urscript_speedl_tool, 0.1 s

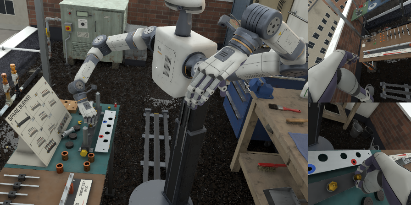R -257 913 1224, 0 100 0, 73 0 -69, 2, tips 10 34 124, 20 58 126, 6 45 63, -10 42 56, -22 42 51. L 171 337 614, 0 100 0, 87 0 49, 96, tips 15 12 123, 21 -106 124, 4 -106 125, -13 -107 122, -28 -104 102. Base. Camera 1832, 5 52 86, 99 -10 0

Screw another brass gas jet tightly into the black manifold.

speedl(in_tool([0.000, 0.000, 0.000, 0.02, 0.01, -0.48]), a=5) # right
rq_move(255) # right
set_thumb([0.010, 0.001, 0.000]) # right
set_index([0.000, 0.000, 0.000]) # right
set_middle([0.000, 0.000, 0.000]) # right
set_ring([0.000, 0.000, 0.000]) # right
set_little([0.000, 0.000, 0.000]) # right
speedl(in_tool([0.000, 0.000, 0.000, 0.00, 0.00, 0.00]), a=5) # left
rq_move(0) # left
set_thumb([0.000, 0.000, 0.000]) # left
set_index([0.000, 0.000, 0.000]) # left
set_middle([0.000, 0.000, 0.000]) # left
set_ring([0.000, 0.000, 0.000]) # left
set_little([0.000, 0.000, 0.000]) # left
set_base([0.000, 0.000, 0.00])
